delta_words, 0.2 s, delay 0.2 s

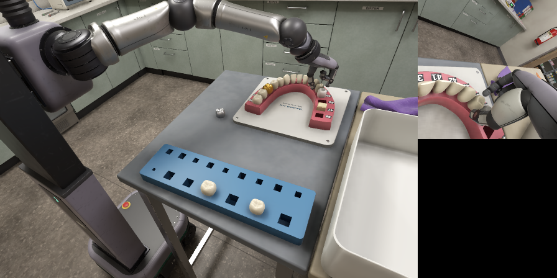R 281 411 643, 4 100 0, 100 -4 4, 18, tips 13 19 104, 13 61 105, 6 37 54, -9 36 48. Base. Camera 477, -9 67 74, 99 13 0

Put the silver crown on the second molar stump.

R left 43 up 36 near 1 ccw 9 open 9t500494500i500506500m500499508r500498507 B500500500
